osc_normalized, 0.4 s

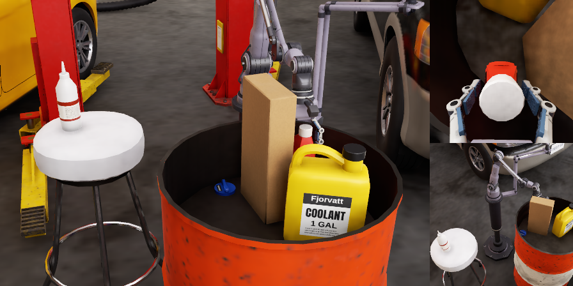R 299 326 934, 15 14 -98, 71 -71 1, 82. Camera 1566 909 1672, -73 -51 -46, -57 82 0

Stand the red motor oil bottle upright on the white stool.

[0.004, 0.005, -0.030, 0.000, 0.000, 0.000, -0.55]
